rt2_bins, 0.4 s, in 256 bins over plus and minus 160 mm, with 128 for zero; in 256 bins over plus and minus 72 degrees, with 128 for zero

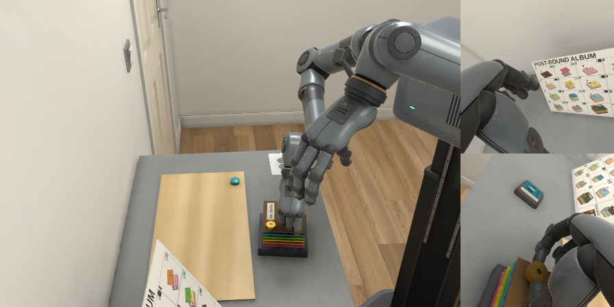R 401 -184 938, -2 1 -100, 79 61 -1, 8, tips 16 28 107, 25 62 109, 6 44 67, -13 40 60. L 604 58 1367, 0 0 -100, -100 0 0, 96, tips 17 13 122, 29 -106 123, 6 -107 125, -18 -107 121. Base. Camera 1103 477 1858, -49 -66 -58, -79 61 -3

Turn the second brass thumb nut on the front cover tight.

0 126 125 129 128 128 39 255 128 128 128 128 128 128 128 129 125 128 129 126 128 128 128 128 128 128 0 128 128 128 128 128 128 128 128 128 128 128 128 128 128 128
